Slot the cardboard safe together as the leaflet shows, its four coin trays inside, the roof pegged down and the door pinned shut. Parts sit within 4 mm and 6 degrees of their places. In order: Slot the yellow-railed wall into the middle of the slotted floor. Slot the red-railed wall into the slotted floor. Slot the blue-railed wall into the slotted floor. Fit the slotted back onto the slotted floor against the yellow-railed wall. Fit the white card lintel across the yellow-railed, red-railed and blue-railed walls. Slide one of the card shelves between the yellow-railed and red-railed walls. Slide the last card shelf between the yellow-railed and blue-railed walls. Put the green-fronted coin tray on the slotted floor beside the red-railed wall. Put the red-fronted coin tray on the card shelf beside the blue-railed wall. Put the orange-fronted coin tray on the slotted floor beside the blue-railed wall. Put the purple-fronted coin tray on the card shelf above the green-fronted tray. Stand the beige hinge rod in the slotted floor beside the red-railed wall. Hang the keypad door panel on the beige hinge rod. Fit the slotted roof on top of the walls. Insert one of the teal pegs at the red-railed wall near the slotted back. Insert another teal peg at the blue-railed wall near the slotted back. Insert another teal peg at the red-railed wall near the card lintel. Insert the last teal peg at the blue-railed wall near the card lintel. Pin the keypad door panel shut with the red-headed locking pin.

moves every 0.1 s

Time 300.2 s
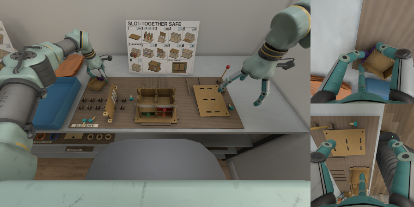C555 R583589332500600500449500414134t500425647i565537647m435537647e632539282 L418629399504599510566505425044t500545647i501500644m463476646e411557323 E500554

hold
L500492497
L500487497i496502498m510511497
L500483497
L500484497
L499489497i497501498m509512497
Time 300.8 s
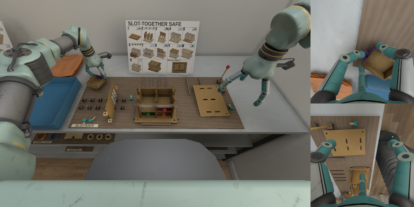C555 R583589332500600500449500414134t500425647i565537647m435537647e632539282 L418625398504599510566505425044t500545647i501500644m463476646e409554323 E500554

L499493498
hold
L500498498i498501499
hold
L500497497
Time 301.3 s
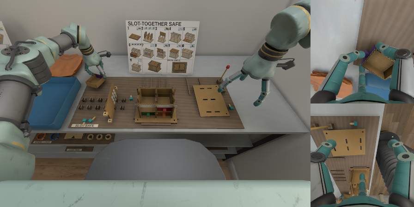C555 R583589332500600500449500414134t500425647i565537647m435537647e632539281 L418624398504599510566505425044t500545647i500500644m462477646e409553322 E500554

L500489497i499500500
L500477497
L500462498
L500450498
L500440498
